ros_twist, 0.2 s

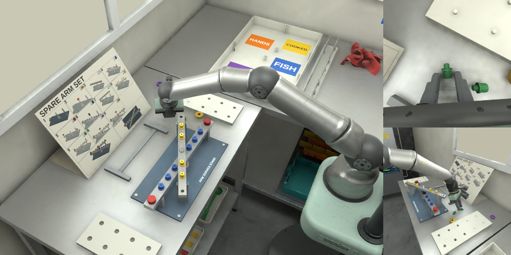R 760 -16 14, 23 -34 -91, -83 -56 0, 25. Camera 168 891 1089, 32 -60 -73, -88 -48 0

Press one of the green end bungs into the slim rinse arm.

twist: {linear: {x: 0.004, y: -0.008, z: -0.023}, angular: {x: 0.00, y: 0.00, z: 0.00}}
gripper: {position: 0.025}
